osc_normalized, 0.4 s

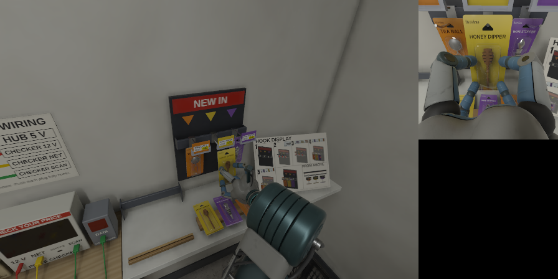R 607 87 230, 90 40 -17, 18 -70 -69, 67, tips 0 -44 156, 42 0 157, 0 42 157, -44 0 157. Base. Camera 30 164 728, 87 1 -50, 1 -100 0

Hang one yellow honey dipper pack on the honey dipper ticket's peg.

[0.221, 0.097, -0.030, 0.058, -0.123, 0.001, 0.34, 0.000, 0.000, 0.000, 0.003, 0.006, -0.002, 0.000, 0.000, 0.000, 0.003, 0.006, -0.001, 0.000, 0.000, 0.000]
